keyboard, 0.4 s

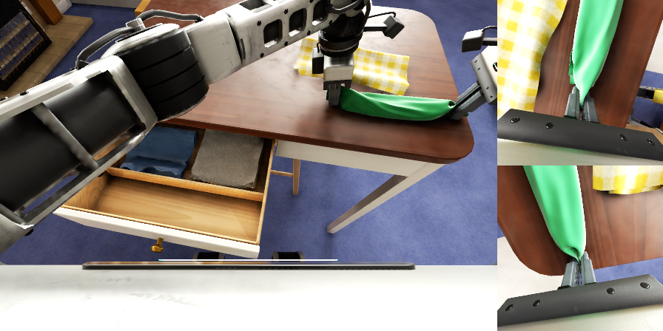R 442 370 328, -5 100 1, 17 0 98, 6. L 188 370 368, 24 97 -4, -17 0 -98, 5. Base. Head 0 62. Camera 1185, 0 88 47, 100 0 0

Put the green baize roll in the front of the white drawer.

R> a1 r8 s1 L> r7 s1
